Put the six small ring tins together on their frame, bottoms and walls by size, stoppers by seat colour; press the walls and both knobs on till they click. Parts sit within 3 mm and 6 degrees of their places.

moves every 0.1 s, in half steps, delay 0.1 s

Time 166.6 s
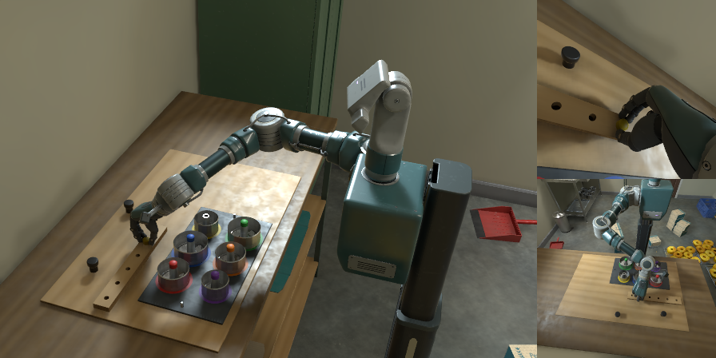C534 R427773563500600500414500551017t515530625i523563625m506561625r490540566l478539559e511707603

Rm500495500
R501496496m500498500
R501478496t501512497i500495499m500497498r500500499
R503456497t502523493i499490497m500493496r500500497l501500497
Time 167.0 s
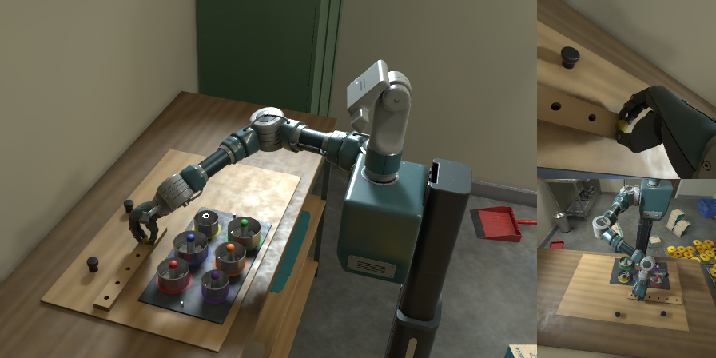C534 R427772563500600500414500551019t515528625i523565625m506558626r490540566l478539559e511707603

R513432504t502528490i498487496m499489494
R528420511t501524491m499487493r500500497
R552426523t500516495i499492498m500489495r500500497l501501498
R572446531t500516494r500500497l501501498
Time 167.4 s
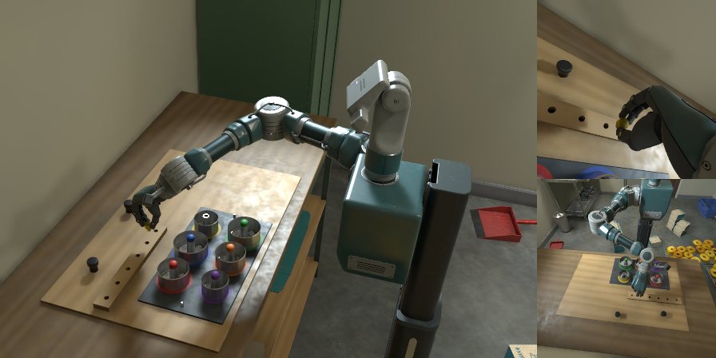C534 R431758565499600500414499551012t516534624i523562625m505559625r490540563l479539556e513700607

R584468539t500520493i499491497m500488495r500500497l500500498
R590484541t501523491i498490496m499487493r500500497l500500498
R592496540t501524491i498489496m499486493l500500498
R590502539i498490496r500501498l500501498
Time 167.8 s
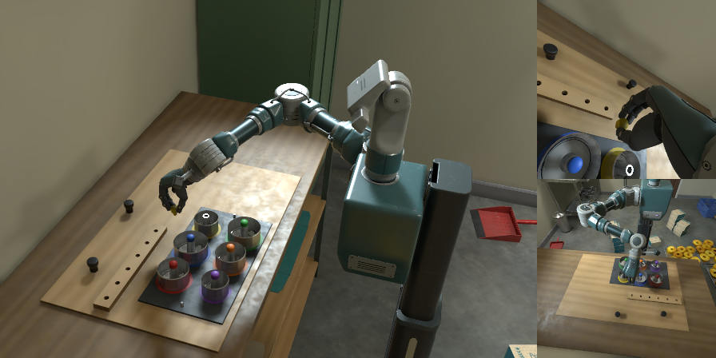C534 R449752574499600500414499551012t516533624i523561625m506559625r491540559l479540553e526696620

R583508537
R568512530t500521492i499492497m499488494r499501498l500501499
R545522518t500518494i499493498m499489495r499501499l500501499
R523526507t500516494i499494498m500490495
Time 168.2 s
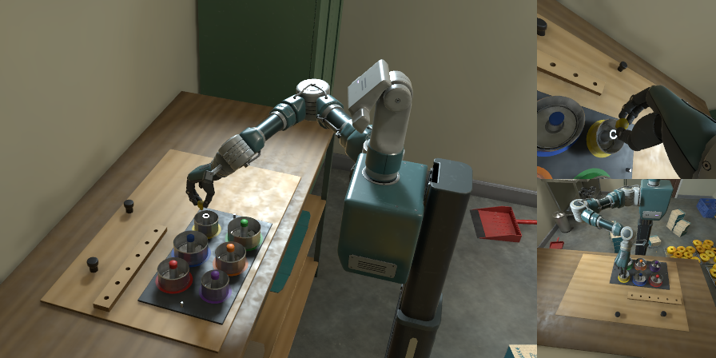C534 R465754582499600500414499551012t516533624i524561625m506559625r490541557l479541552e541696630

R508518501r500502499
hold
hold
hold
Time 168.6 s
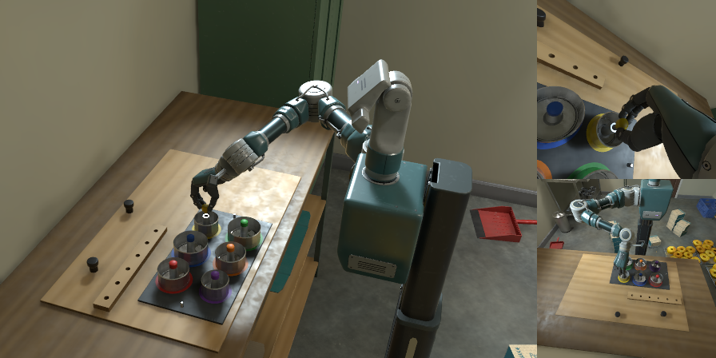C534 R467757582500600500414500551013t516533624i524561625m507559625r490543556l478542551e544698631

R503506497503500503500
R504512495506500506500
R504516495
R501516496504500501500
